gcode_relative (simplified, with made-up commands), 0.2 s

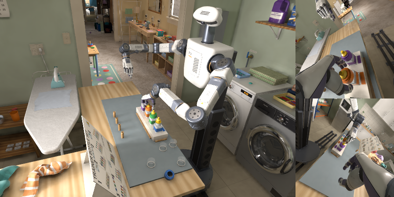R 450 -386 227, 0 1 -100, 0 100 1, 16, tips 15 25 124, 15 69 126, 6 43 74, -10 40 66, -22 39 59. L 410 -43 124, -1 0 -100, -38 92 1, 58, tips 15 -10 125, 24 -83 125, 7 -83 126, -10 -40 66, -21 -40 60. Base. Camera 849 1027 866, -32 -80 -50, -94 35 4

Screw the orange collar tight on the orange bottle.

T1 G91 G1 X0.0 Y0.0 Z0.0 A0.0 B0.0 C0.0 S15.5
T2 G91 G1 X1.3 Y0.9 Z-0.1 A0.0 B-0.1 C16.9 S50.3
T2 M100 (thumb) 0.1 -4.9 0.0
T2 M100 (index) 0.0 5.2 0.0
T2 M100 (middle) 0.0 4.9 0.0
